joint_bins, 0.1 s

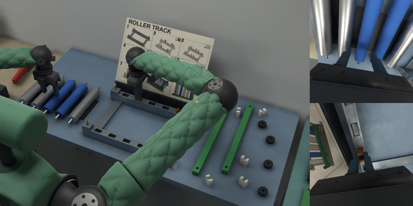R joints 108 27 -113 99 -76 74 -23, 783 -22 86, 0 0 -100, -100 0 0, 16. L joints 97 69 -97 124 -88 88 -124, 622 346 87, 0 0 -100, 1 -100 0, 57. Torso joints 592. Base. Camera -390 -682 1322, 65 32 -69, 43 -90 -1

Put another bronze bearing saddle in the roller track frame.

128 128 128 128 128 128 128 0 128 128 128 128 128 128 128 132 128 128 128 128
